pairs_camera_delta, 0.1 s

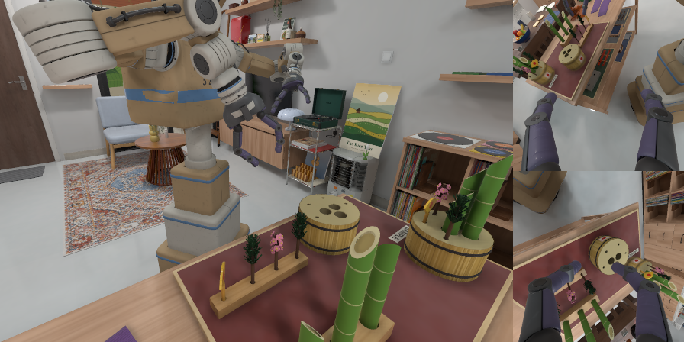R 24 -42 584, 45 76 47, 86 -52 0, 47, tips 0 -35 146, 0 28 147. L 130 -254 953, -15 89 -44, -84 12 53, 126, tips 0 75 146, 0 -74 147. Base. Camera 421, 2 -92 -39

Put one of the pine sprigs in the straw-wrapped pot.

R: position x=+8 y=+22 z=-7 rotation rx=-9.4 ry=-2.1 rz=-1.8 grip=-16 thumb thumb_x=+0 thumb_y=+6 thumb_z=-1 index index_x=+0 index_y=-12 index_z=-3 | L: position x=+0 y=+0 z=+0 rotation rx=+0.0 ry=+0.1 rz=-0.1 | base forward=+0 left=+0 turn_left=+0.0
